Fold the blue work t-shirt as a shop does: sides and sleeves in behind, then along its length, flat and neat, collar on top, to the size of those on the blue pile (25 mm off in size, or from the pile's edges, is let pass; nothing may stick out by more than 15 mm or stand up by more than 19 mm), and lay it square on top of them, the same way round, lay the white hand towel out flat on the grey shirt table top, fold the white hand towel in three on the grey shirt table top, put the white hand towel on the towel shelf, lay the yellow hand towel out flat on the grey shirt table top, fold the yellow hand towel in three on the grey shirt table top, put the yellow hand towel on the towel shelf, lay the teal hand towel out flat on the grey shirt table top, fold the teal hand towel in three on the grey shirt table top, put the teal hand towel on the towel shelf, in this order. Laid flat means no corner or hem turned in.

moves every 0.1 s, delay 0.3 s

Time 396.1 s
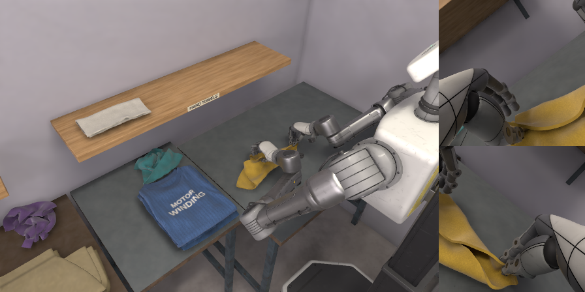C543 R590774554488598512435483574000t517544636i529553635m506556637r489551632e697704547 L550773533475589538548546426027t515471634i525428636m506428635r489427631e535734415

Rt504530488 Lt500499500i500501500m500501500r500501500
Rt504530488 L501500497t500497500i500503500m500504500r500502500
Rt504530488 L502501497t500497499i500501500m500501500r500504500
Rt504530488 L502501497t500499500r500500501
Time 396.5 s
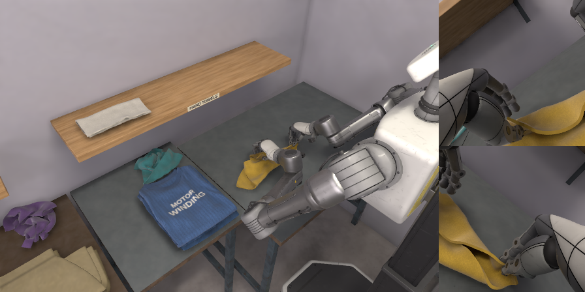C543 R590774554488598512435483574000t517544636i529553635m506556637r489551632e697704547 L551772533474588540548548426020t516467634i525431635m506430635r489431631e536735415

Rt504530488 L502500497t500498500i500503500m500503500r500502500
Rt504530488 L502499497t500498500i500504500r500505500
Rt504530488 L501500496t501496500i500504500m500504500
Rt504530488 L500500496i500505500m500505500r500505500
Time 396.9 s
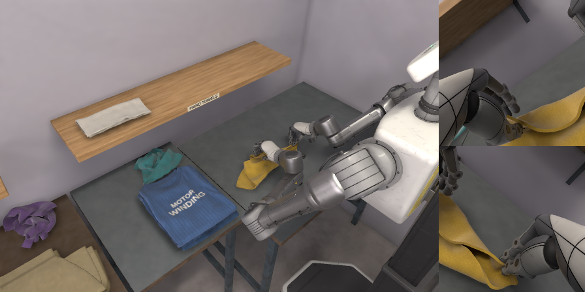C543 R590774554488598512435483574000t517544636i529553635m506556637r489551632e697704547 L552773532474588540548548426017t516465634i525432635m506431635r489432632e536735415

Rt504530488 L500500497t500497500m500505500r500505500e497498501
Rt504530488 Lt500497500i500505500m500505500r500505500
Rt504530488 L500498499t500497500i500505500m500505500r500505500
Rt504530488 L500496498t501497500i500505500m500505500r500505500
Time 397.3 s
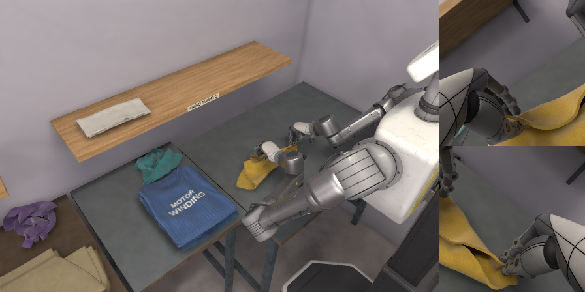C543 R590774554488598512435483574000t517544636i529553635m506556637r489551632e697704547 L552773531474588540548548426007t517461634i525438635m506437635r489439631e536735414

Rt504530488 L500493498t501496500i500506499m500505500r500506500
Rt504530488 L501490498t501494500i500507499m500506500
Rt504530488 L501490499t501495499m500506499
Rt504530488 Lt501488496i498508497m500504497
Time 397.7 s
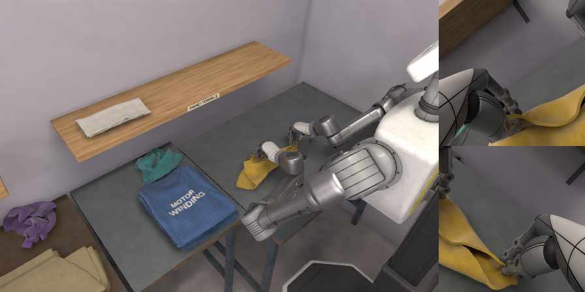C543 R590774554488598512435483574000t517544636i529553635m506556637r489551632e697704547 L552772531474588540548548426002t517461635i525442636m506443636r489445632e535735414

Rt504530488 L500497499t503478492i496512495m500507496
Rt504530488 Lt504471489i495515494m499509495
Rt504530488 Lt503472489
Rt504530488 Lt503472489
